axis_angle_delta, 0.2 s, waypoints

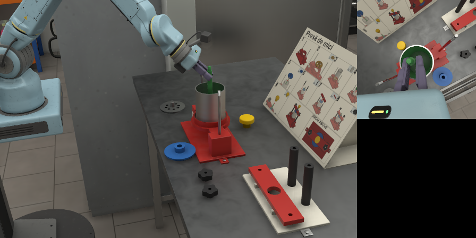R 633 -315 211, 67 -28 -69, -38 -92 1, 13. Base. Camera 301 -1507 736, 17 86 -47, 97 -22 -5

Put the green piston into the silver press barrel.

position: 0.0 0.0 -0.1; rotation: 0.29 0.92 0.25 0.1; gripper: 0.0
